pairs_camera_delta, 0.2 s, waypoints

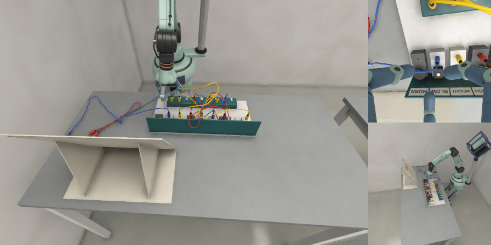R -86 -126 829, -8 70 71, 76 51 -41, 45, tips 0 -32 136, 26 15 134, -26 15 134. Base. Camera 688, -2 -67 -74

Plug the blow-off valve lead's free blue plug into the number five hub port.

position x=-40 y=-50 z=+64 rotation rx=+8.0 ry=+3.6 rz=-14.8 grip=-16 thumb thumb_x=+0 thumb_y=+8 thumb_z=-4 index index_x=-7 index_y=-5 index_z=-1 middle middle_x=+7 middle_y=-4 middle_z=-1 | base forward=+0 left=+0 turn_left=+0.0
